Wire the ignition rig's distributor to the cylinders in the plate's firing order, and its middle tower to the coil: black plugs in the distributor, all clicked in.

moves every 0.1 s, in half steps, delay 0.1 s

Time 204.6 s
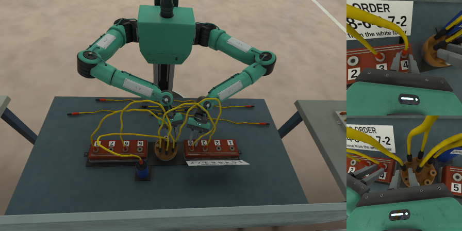C555 R514708361523576440407500463029e412640418 L541715360480572434404500529029e628644443

R441472592531468516500e432466529 L507470593529526488500
R412486576533466518500e419482534 L498482584533528486500
R392498558533466520500e415492538 L491490572533530482500
R382504550530466522500 L487496563533530480500
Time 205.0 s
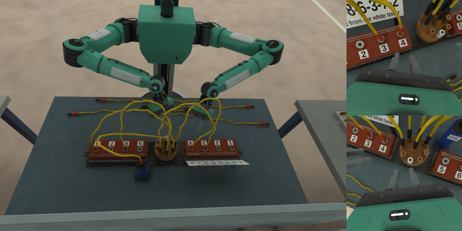C555 R499702379525590464418499442029e396634426 L543710379477586455411500546029e631634449

R378504545528468524500 L486498559534530478500
R377506541526470524500 L486500559532530478500
R375506539522470524500e439504540 L484500555528530476500e458478471
R373508541522470526500e445500540 L484500553526530474500e450478466
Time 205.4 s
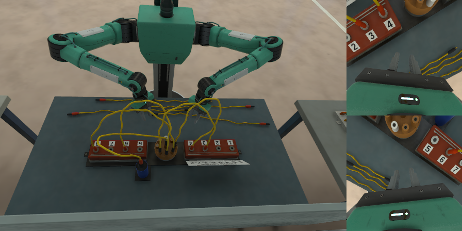C555 R476703387516598485432500426029e383635433 L540710390483596479422500563029e627631446

R373508539520470528500e453500539 L484500551526530474500e446482466
R375506537518470529500e457502537 L484504551524528474500
R375506537516470531500e457502539 L484502551522528472500
R375506537514470531500e461500539 L484502551520530469500
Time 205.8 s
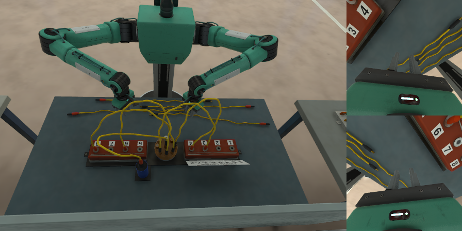C555 R448705395498600501451500413029e371635442 L537710401500600500439500579029e616626439

R375508539514470533500e461502541 L486504551518530467500
R375508539512470533500e463506543 L486506549516528467500
R373512537510468535500e460510547 L487510547514530467500
R375518535507468537500e462512547 L487514545512530467500
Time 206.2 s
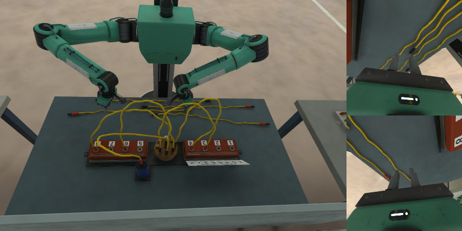C555 R421707403474596507473500404029e361636453 L534711412526596512458500591029e600622432

R379530535505466538500e465518546 L487524543511528465500
R385540534503466540500e467526544 L487532541509528465500
R398554531501466540500e471530538 L489540537506528466500
R414560526499468536500e476542532 L492546529504526468500
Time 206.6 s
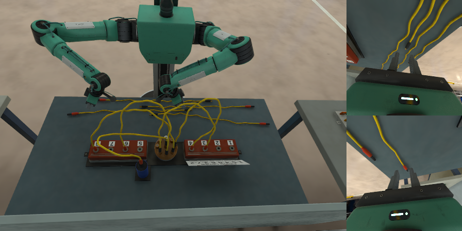C555 R392715411445583499501499400029e351642467 L530717422556582510483500598029e575624424

R437554517498474530500e480546523 L494540522504520476500
R459542513498482522500e485544517 L497532516501514484500
R483520509499490512500e493526508 L501518508499508492500
Re498510502
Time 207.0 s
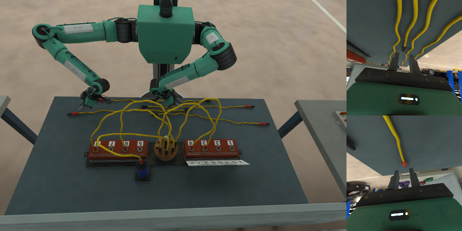C555 R380726414432572488518500402029e347649471 L529725426570572503496500600029e563628422

R502498502 L502496502500500500500
hold
hold
hold
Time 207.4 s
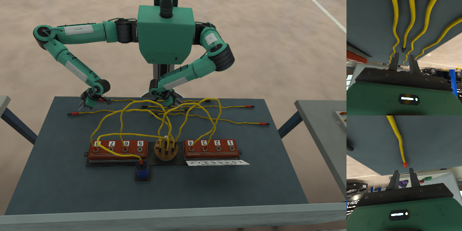C555 R379727415430571486520500402029e347651471 L529725426571570502497500600029e562629422

hold
R504496502 L504500502
hold
hold
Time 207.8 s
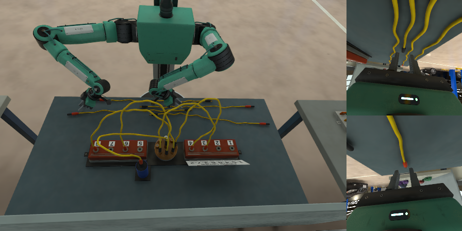C555 R379727415431571487520501402029e347651471 L529726426571571502497500600029e562629422

hold
R484504497 L522506502
R464514493 L544514501500498500500
R453524491e486526527 L556524502
R453530489e486534527 L556532502500498500500
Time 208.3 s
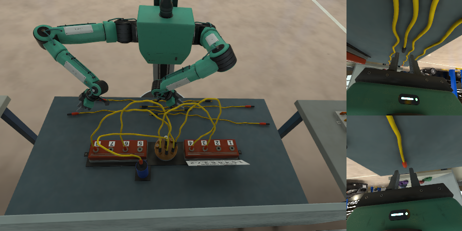C555 R375728414431571487519501402029e346652474 L533727426571571503496500600029e566630422

R468532494e491526515 L538534503
R488530497 L518530503
R498520500498500500500 L508522501
R502510502 L502512500
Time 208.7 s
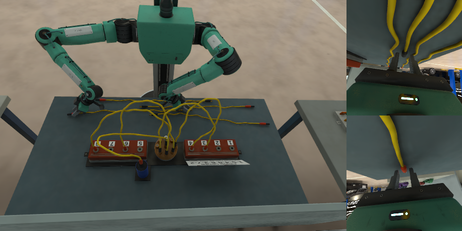C555 R368736412431571487519501402029e344657477 L542734426571570503495500600029e571633421

hold
hold
hold
R502500502500500500472 L502502504500500502472
